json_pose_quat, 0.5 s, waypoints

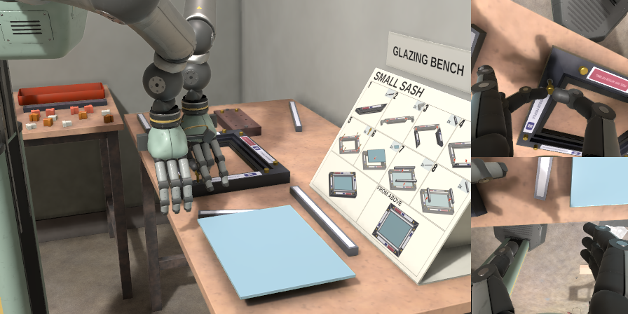R 318 -255 79, 0 0 -100, 24 -97 0, 99, tips 0 -59 145, 23 58 147, 0 58 147, -23 58 147. L 379 -92 56, 1 1 -100, -51 86 1, 6, tips 0 13 129, 23 -87 142, 0 -10 131, -23 -79 145. Base. Camera 365 -1301 548, 8 93 -35, 100 -9 -1
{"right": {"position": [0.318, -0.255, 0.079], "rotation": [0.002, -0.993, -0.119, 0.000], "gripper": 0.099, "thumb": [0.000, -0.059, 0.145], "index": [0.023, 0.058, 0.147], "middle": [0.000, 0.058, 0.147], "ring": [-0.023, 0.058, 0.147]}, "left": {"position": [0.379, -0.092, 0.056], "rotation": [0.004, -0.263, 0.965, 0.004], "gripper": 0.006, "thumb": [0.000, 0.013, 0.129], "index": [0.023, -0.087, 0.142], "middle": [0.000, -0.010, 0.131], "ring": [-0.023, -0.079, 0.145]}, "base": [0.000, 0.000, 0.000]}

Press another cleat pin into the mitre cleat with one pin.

{"right": {"position": [0.318, -0.254, 0.079], "rotation": [0.001, -0.992, -0.123, 0.000], "gripper": 0.100, "ring": [-0.023, 0.057, 0.146]}, "left": {"position": [0.379, -0.093, 0.051], "rotation": [0.004, -0.266, 0.964, 0.003], "gripper": 0.000, "thumb": [0.000, 0.006, 0.125], "index": [0.023, -0.090, 0.139], "middle": [0.000, 0.002, 0.124]}}
